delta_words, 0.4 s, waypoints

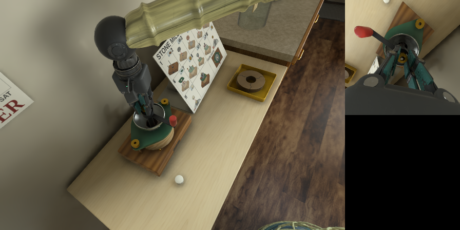R -140 447 356, 1 100 2, -98 0 19, 21. Camera 675, -9 82 57, 99 12 0

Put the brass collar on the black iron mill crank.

R right 2 down 1 near 1 tipaway 0 close 6
